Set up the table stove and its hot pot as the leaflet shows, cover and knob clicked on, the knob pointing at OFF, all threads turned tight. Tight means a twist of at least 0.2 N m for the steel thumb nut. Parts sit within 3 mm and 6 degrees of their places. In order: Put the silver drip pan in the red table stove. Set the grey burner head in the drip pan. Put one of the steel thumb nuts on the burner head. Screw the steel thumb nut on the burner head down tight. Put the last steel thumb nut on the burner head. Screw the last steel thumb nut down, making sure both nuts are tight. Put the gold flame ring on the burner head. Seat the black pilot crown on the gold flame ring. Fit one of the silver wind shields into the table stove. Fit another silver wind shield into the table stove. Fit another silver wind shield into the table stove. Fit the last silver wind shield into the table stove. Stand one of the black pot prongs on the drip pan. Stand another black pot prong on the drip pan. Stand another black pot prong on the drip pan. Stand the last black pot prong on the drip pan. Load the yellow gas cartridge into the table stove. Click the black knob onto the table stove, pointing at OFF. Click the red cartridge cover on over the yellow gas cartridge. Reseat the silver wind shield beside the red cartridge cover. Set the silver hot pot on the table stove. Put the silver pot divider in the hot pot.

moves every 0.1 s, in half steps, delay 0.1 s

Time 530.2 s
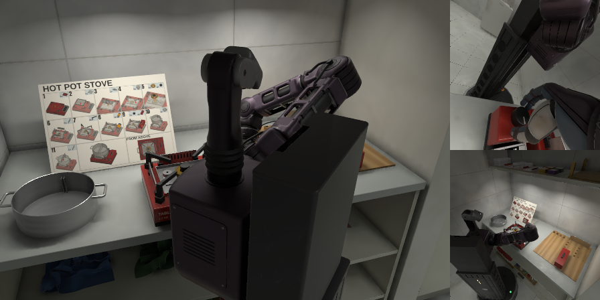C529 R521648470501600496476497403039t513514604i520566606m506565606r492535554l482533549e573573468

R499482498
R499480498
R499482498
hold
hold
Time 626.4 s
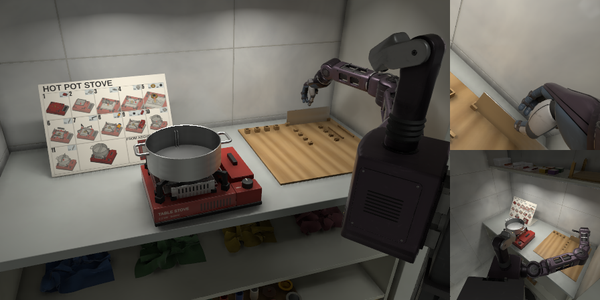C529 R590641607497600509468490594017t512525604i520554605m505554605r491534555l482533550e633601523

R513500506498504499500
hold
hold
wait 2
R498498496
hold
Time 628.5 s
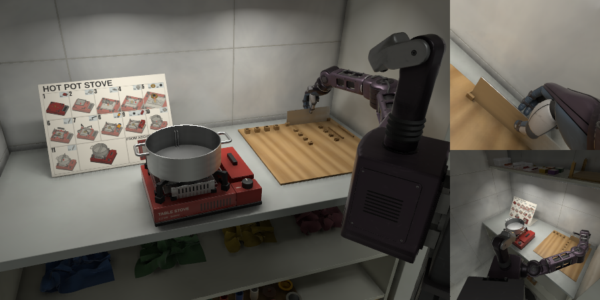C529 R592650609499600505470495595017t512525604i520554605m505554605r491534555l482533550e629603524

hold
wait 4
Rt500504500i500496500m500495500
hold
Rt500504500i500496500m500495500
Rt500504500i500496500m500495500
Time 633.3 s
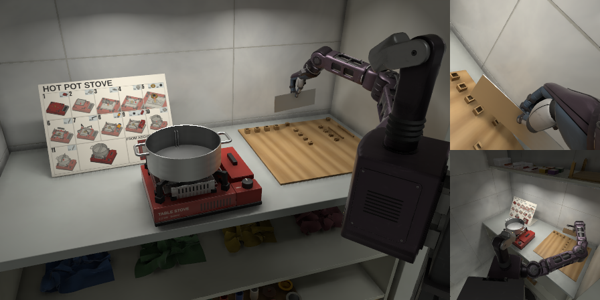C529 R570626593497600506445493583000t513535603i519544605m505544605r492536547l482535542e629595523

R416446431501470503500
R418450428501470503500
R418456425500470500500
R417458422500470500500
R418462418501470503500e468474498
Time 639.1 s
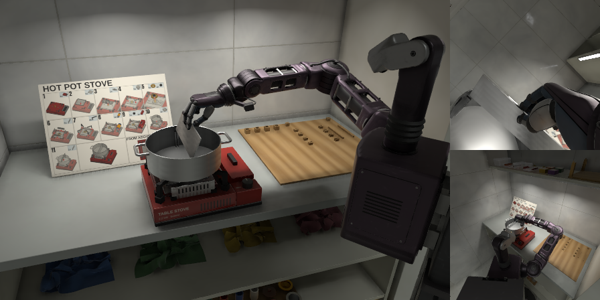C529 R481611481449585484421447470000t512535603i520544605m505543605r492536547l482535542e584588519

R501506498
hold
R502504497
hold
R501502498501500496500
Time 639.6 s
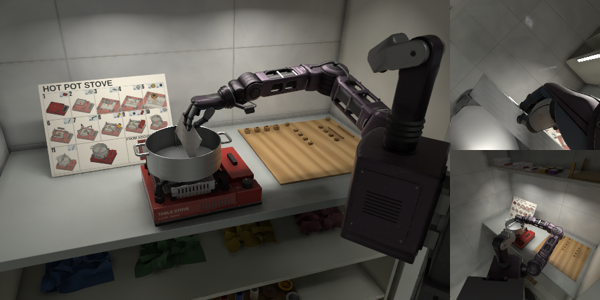C529 R481612481447583483422445470000t512535603i520544605m505543605r492536547l482535542e584589520

R498500496503500492500
R492496494506500485500
R487494491508500477500
R484494492510500471500
R482496490511500469500
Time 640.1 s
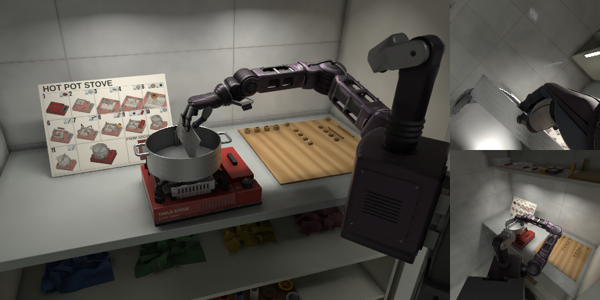C529 R480613481457589485417454468000t512535603i520544605m505543605r492536547l482535542e581587518

R484498492512500472500
R487500491511500473500
R488502492509500480500
R490504493507500483500
hold
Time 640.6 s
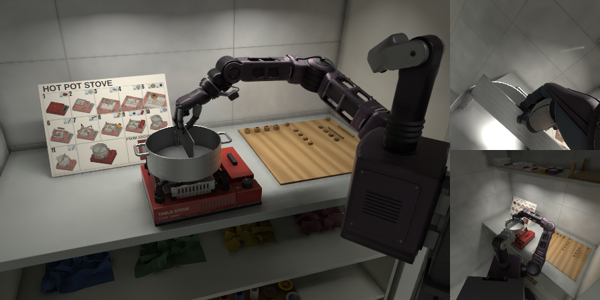C529 R477613480480598493409479465000t512535603i520544605m505543605r492536547l482535542e570583510

hold
hold
R501498496m498477483
hold
hold
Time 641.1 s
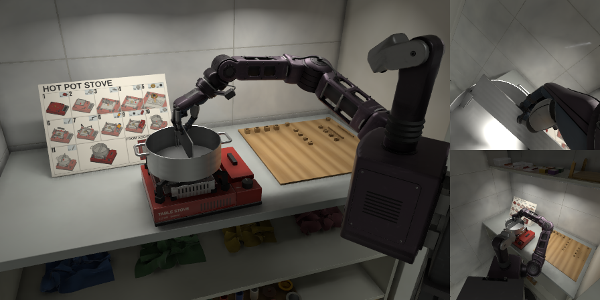C529 R476614480484599495408483465000t512535603i520544605m505543605r492536547l482535542e568582509

hold
R502510497
R501522496501500498500
R498532496e497506501
R498536496501500498500
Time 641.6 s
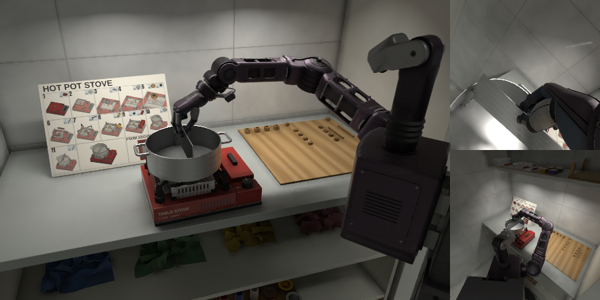C529 R476617479484599495408484465000t512535603i520544605m505543605r492536547l482535542e567584509

R501530496501500498500
R501522496
R499512497
R499508497
R499504497
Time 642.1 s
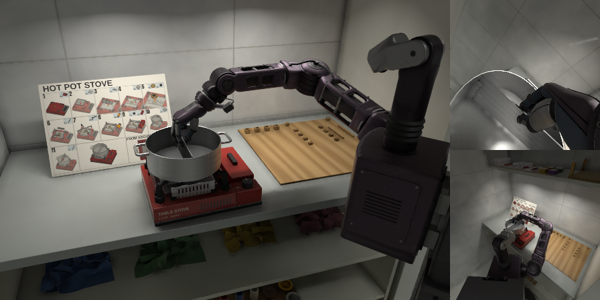C529 R476623479485599496408485465000t512535603i520544605m505543605r492536547l482535542e567585509

R501504496
hold
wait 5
Rt502519491i498491496m499487492
Rt500499500i500499500m500499500
Rt500498500i500502500m500502500
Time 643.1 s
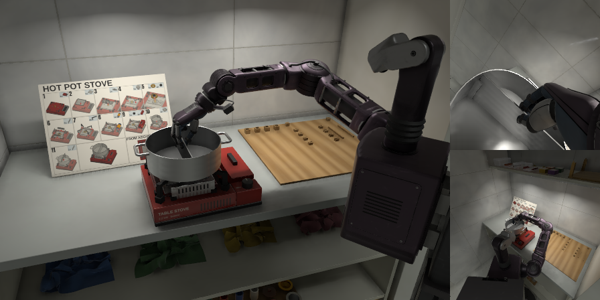C529 R476624479485599496408484465000t512534604i521544605m505543605r492536547l482535542e567586509

Rt500497500i500504500m500504500
R501502498t500494500i500508500m500509500r500500501l500500501
Rt500493500i500508500m500509499r500498505l500498504
Rt500496501i499505501m500505500r500499504l500499503
Ri499501500r500498504l501498505
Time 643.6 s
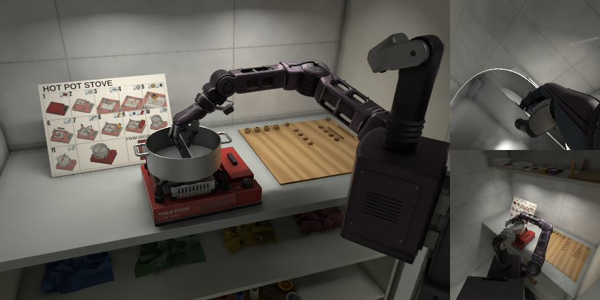C529 R476624479485599496408485465015t512526604i520553605m505553605r492535550l481534545e567586510

R499498497r500499504
Rr500499504l501499503
Rr500500503
Rl500500501
Rl500500501
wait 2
R501482498t500489500i500512501m500511500
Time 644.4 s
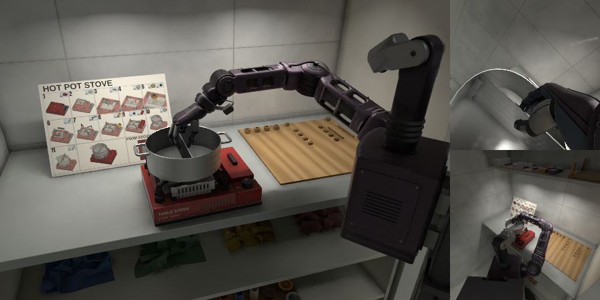C529 R476624479485599496408485465014t512526605i520552605m505553605r492534555l482533550e567586510

R503462495t500477500i500523501m500523500
R517438492i500521500
R537426489
R562436484e551456510
R581454480
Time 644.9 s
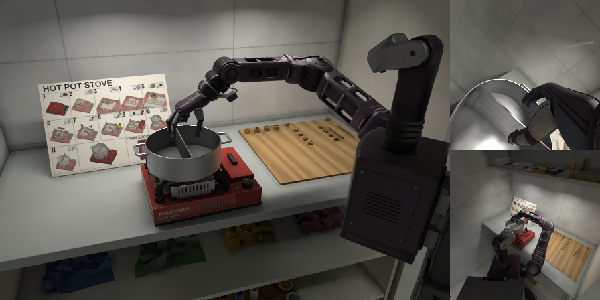C529 R481612478485599496408484465058t512504605i520575606m505575605r492534555l482533550e573579510

R587468479
R578476481
R556484485
R535490487
R517496492
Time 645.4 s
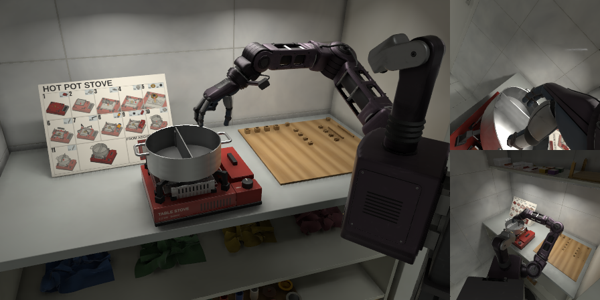C529 R498605474484599496408484465060t512503605i520575605m505576605r492534555l482533550e585574514

hold
hold
hold
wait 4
R513492495
R528484490
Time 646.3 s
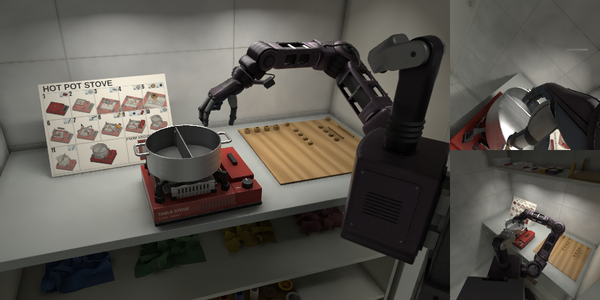C529 R500605474485599496408485465060t512503605i520575605m505576605r492534555l482533550e587574514

R551472486e541482504
R567464483e554478503
R570464482
R560468483
R542476488
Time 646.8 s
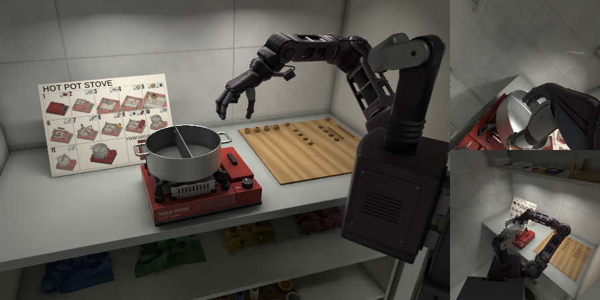C529 R515597470485599496408484465060t512503605i520575605m505576605r492534555l482533550e599570515

R526486491
R511494495
R504498498
hold
hold
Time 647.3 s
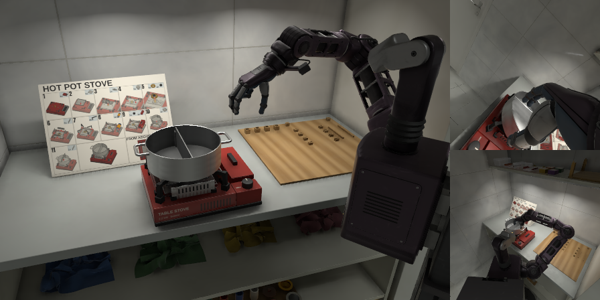C529 R520594469485599496408484465060t512503605i520575605m505576605r492534555l482533550e602570516

hold
hold
hold
hold
hold
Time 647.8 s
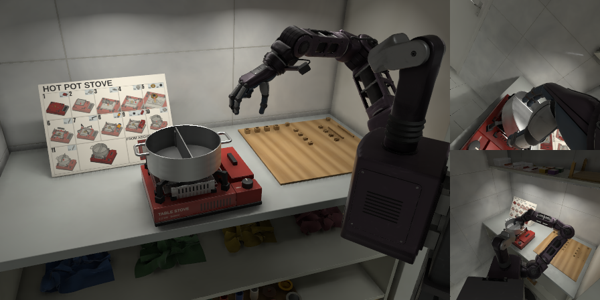C529 R520594469485599496408485465060t512503605i520575605m505576605r492534555l482533550e602570516

hold
hold
hold
hold
hold
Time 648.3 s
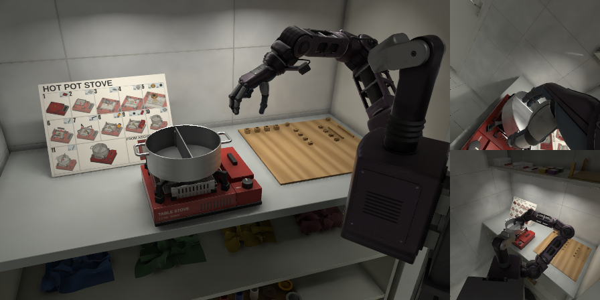C529 R520594469485599496408485465060t512503605i520575605m505576605r492534555l482533550e602570516

done
